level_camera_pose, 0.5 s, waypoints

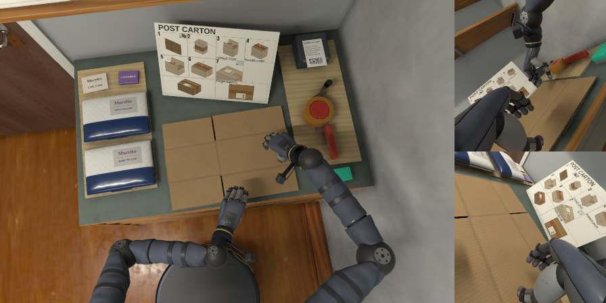R 172 1149 263, 0 100 -1, -66 0 75, 44, tips 15 17 124, 21 76 126, 4 77 125, -12 77 122, -28 79 109. L 51 1144 93, 17 86 49, -31 52 -80, 47, tips 15 -16 124, 21 -78 125, 4 -78 125, -12 -78 122, -28 -80 110. Base. Camera 2034, 0 97 23, 100 0 0
R543787316500600499434500575044t500500500i500500500m500500500r500500500l500500500 L513786273517586549469552420047t500500500i500500500m500500500r500500500l500500500 B500500500

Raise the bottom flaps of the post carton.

R527788321500600500424500565044l501501500 L528790275515574565483567428047
